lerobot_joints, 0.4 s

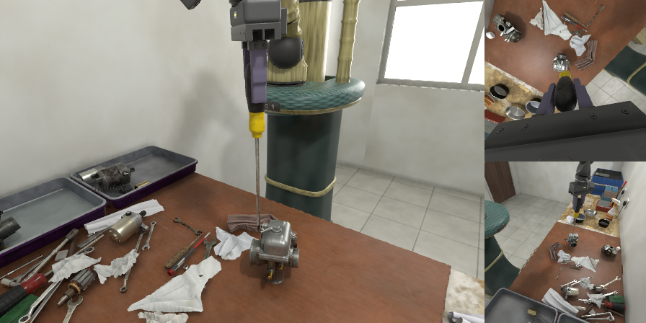R joints -21 36 6 80 -2 64 68, 562 239 354, -1 2 -100, -65 -76 -1, 33. Torso joints 724. Camera 925 498 437, -71 -57 -41, -61 79 -3
{"j1.pos": -21.3, "j2.pos": 35.9, "j3.pos": 5.8, "j4.pos": 79.7, "j5.pos": -2.2, "j6.pos": 64.3, "j7.pos": 67.9, "grip.pos": 30, "t1.pos": 724.0}

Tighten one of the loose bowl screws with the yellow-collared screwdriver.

{"j1.pos": -13.4, "j2.pos": 37.7, "j3.pos": 18.9, "j4.pos": 78.5, "j5.pos": -10.6, "j6.pos": 65.6, "j7.pos": 23.9, "grip.pos": 21, "t1.pos": 725.5}
